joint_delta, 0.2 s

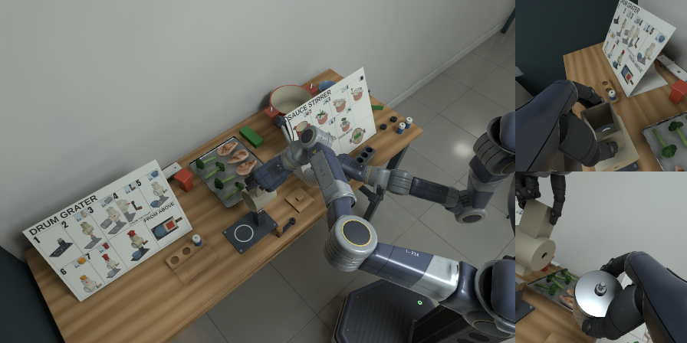R joints -36 -6 14 120 -37 -45 49, 506 -125 207, 67 10 -74, 74 -24 63, 65, tips 15 7 125, 23 88 128, 6 86 125, -10 42 56, -22 41 51. L joints -2 97 -99 54 57 -87 129, 677 16 279, 38 -19 -91, -45 -89 0, 44, tips 16 -16 124, 24 -75 126, 7 -75 125, -10 -43 56, -22 -41 51. Torso joints 680. Base. Camera 421 579 1173, 24 -53 -81, -92 -40 -1

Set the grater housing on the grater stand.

R500500500501500499500485t501528496i500496501m500480496r500500500l501500500 L506494502507498504505485t503467491i498518496m499517495r500500500l501501501
